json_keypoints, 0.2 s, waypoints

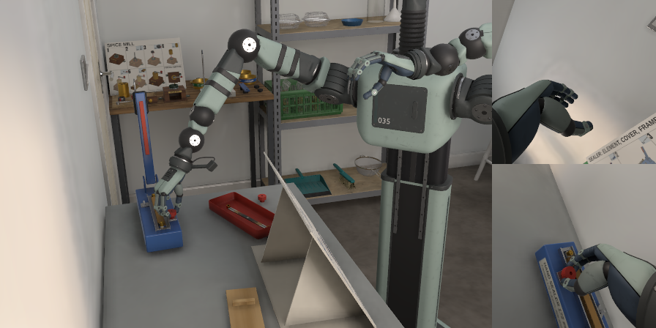R 539 -475 80, 0 1 -100, 97 -25 -1, 18, tips 11 23 104, 19 54 104, 5 54 104, -8 34 50. L 434 3 452, 59 -50 -64, -49 40 -77, 49, tips 12 -8 104, 17 -70 105, 4 -70 105, -11 -71 102. Base. Camera 1567 433 755, -78 -50 -37, -53 85 -4
{"right": {"points": [539.6, -476.0, 200.2, 520.7, -470.5, 80.3, 557.5, -480.1, 80.1], "thumb": [10.8, 23.2, 104.0], "index": [19.3, 53.5, 104.4], "middle": [5.0, 54.2, 104.0], "ring": [-8.2, 34.1, 50.3]}, "left": {"points": [363.5, 62.1, 528.7, 417.2, 16.7, 425.6, 451.3, -11.3, 478.8], "thumb": [12.4, -8.5, 104.1], "index": [17.3, -70.1, 105.3], "middle": [3.8, -70.3, 105.4], "ring": [-10.7, -71.1, 102.1]}, "base": [0.0, 0.0, 0.000]}

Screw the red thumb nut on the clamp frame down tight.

{"right": {"points": [539.9, -475.1, 200.8, 529.9, -467.5, 80.9, 549.2, -480.8, 80.7], "thumb": [15.0, 43.9, 97.0], "index": [17.9, 44.3, 101.4], "middle": [4.9, 45.8, 100.7], "ring": [-8.2, 34.1, 49.7]}, "left": {"points": [363.3, 61.9, 528.5, 417.2, 16.6, 425.3, 451.3, -11.6, 478.8], "thumb": [12.5, -8.3, 104.1], "index": [17.3, -70.3, 105.3], "middle": [3.8, -70.5, 105.4], "ring": [-10.7, -71.3, 102.1]}, "base": [0.1, 0.2, 0.000]}
